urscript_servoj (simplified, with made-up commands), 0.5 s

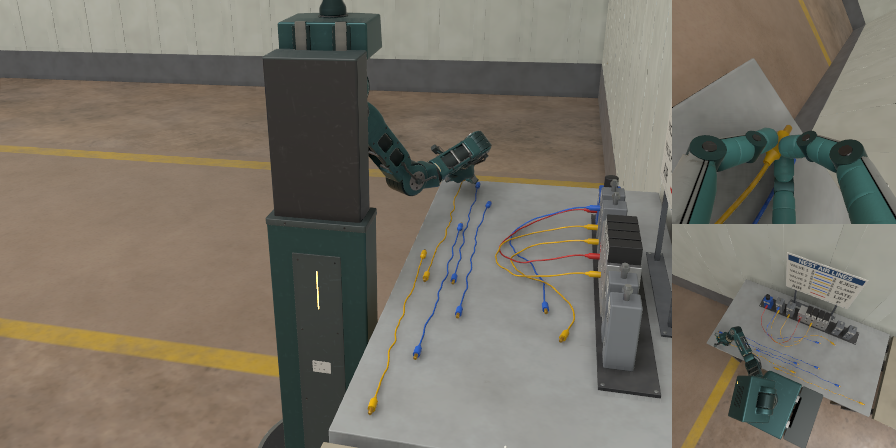R joints 38 30 74 47 -98 16, 619 -235 43, 83 -3 -56, 24 -88 41, 6, tips 0 -15 151, 4 2 147, -13 7 152. Torso joints 663. Base. Camera -1620 -495 874, 87 27 -40, 28 -96 -4
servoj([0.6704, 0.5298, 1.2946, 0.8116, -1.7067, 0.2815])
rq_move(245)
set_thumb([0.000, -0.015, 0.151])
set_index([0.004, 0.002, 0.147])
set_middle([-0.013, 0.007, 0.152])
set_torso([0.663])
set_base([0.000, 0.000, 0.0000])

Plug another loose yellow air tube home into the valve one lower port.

servoj([0.8301, 0.3468, 1.7804, 0.8245, -1.7915, 0.5841])
rq_move(255)
set_thumb([0.000, -0.002, 0.144])
set_index([-0.002, -0.001, 0.143])
set_middle([0.005, -0.004, 0.141])
